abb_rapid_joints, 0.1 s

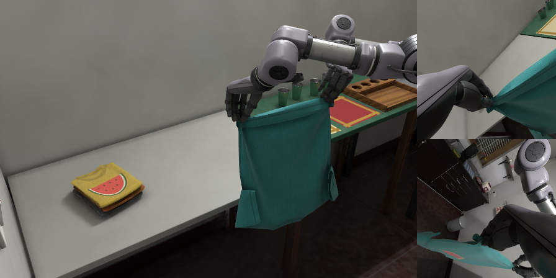R joints 6 -7 93 -133 88 69, 439 10 1202, 39 30 -87, -30 94 19, 0, tips 12 43 125, 21 51 126, 5 52 127, -11 47 122, -28 48 110. L joints 42 -5 59 23 -69 -57, 691 150 1201, 18 6 -98, -58 81 -6, 0, tips 14 -42 125, 21 -56 127, 5 -52 127, -11 -47 122, -28 -49 109. Torso joints 803. Base. Camera 671 1087 1703, 10 -85 -52, -99 -11 -2
T_ROB_R: MoveAbsJ [6.0,-6.9,93.5,-133.5,88.3,68.8], vmax, fine, tool0;
T_ROB_R: g_MoveTo 0.0;
T_ROB_R: Set_thumb [12.2,42.6,124.6];
T_ROB_R: Set_index [20.7,50.7,125.7];
T_ROB_R: Set_middle [5.0,52.5,126.5];
T_ROB_R: Set_ring [-10.7,46.6,122.1];
T_ROB_R: Set_little [-28.3,48.3,109.5];
T_ROB_L: MoveAbsJ [41.7,-5.1,58.9,22.6,-68.7,-57.3], vmax, fine, tool0;
T_ROB_L: g_MoveTo 0.0;
T_ROB_L: Set_thumb [14.2,-41.5,125.1];
T_ROB_L: Set_index [21.2,-56.2,126.7];
T_ROB_L: Set_middle [5.0,-51.8,126.9];
T_ROB_L: Set_ring [-10.7,-47.0,122.0];
T_ROB_L: Set_little [-28.4,-48.6,109.4];
Set_torso [802.7];
Set_base [0.0,0.0,0.0];

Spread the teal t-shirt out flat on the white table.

T_ROB_R: MoveAbsJ [6.0,-6.9,93.5,-133.4,88.3,68.9], vmax, fine, tool0;
T_ROB_R: Set_thumb [21.1,83.4,100.6];
T_ROB_R: Set_index [18.9,26.4,113.2];
T_ROB_R: Set_middle [5.0,38.4,118.9];
T_ROB_R: Set_ring [-10.2,46.5,122.1];
T_ROB_R: Set_little [-28.5,48.7,109.4];
T_ROB_L: MoveAbsJ [41.8,-5.1,58.9,22.5,-68.8,-57.2], vmax, fine, tool0;
T_ROB_L: Set_thumb [21.6,-84.1,100.5];
T_ROB_L: Set_index [19.1,-30.5,114.2];
T_ROB_L: Set_middle [5.0,-36.4,118.5];
T_ROB_L: Set_ring [-10.3,-47.0,122.0];
T_ROB_L: Set_little [-28.4,-48.5,109.4];
Set_base [0.7,-1.0,0.0];
